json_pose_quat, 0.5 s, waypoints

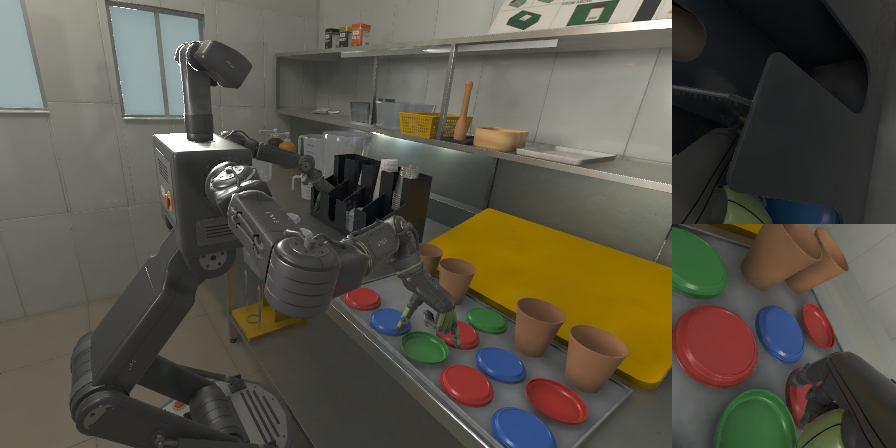R 322 -523 48, -14 -10 -98, 54 -84 1, 72, tips 16 -12 123, 15 106 124, 6 43 74, -10 40 66, -21 40 59. L 588 272 23, 9 16 -98, -75 66 4, 64, tips 15 7 124, 15 -99 125, 6 -45 66, -10 -41 59, -22 -40 53. Base. Camera -198 -904 512, 54 76 -36, 83 -55 6
{"right": {"position": [0.322, -0.523, 0.048], "rotation": [0.029, 0.956, 0.280, -0.082], "gripper": 0.072, "thumb": [0.016, -0.012, 0.123], "index": [0.015, 0.106, 0.124], "middle": [0.006, 0.043, 0.074], "ring": [-0.010, 0.040, 0.066], "little": [-0.021, 0.040, 0.059]}, "left": {"position": [0.588, 0.272, 0.023], "rotation": [0.075, -0.407, 0.909, 0.053], "gripper": 0.064, "thumb": [0.015, 0.007, 0.124], "index": [0.015, -0.099, 0.125], "middle": [0.006, -0.045, 0.066], "ring": [-0.010, -0.041, 0.059], "little": [-0.022, -0.040, 0.053]}, "base": [0.000, 0.000, 0.000]}

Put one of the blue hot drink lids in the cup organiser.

{"right": {"position": [0.322, -0.523, 0.047]}, "left": {"position": [0.588, 0.272, 0.022], "rotation": [0.074, -0.407, 0.909, 0.053], "gripper": 0.048, "thumb": [0.015, 0.000, 0.125], "index": [0.015, -0.092, 0.127], "little": [-0.021, -0.040, 0.053]}}
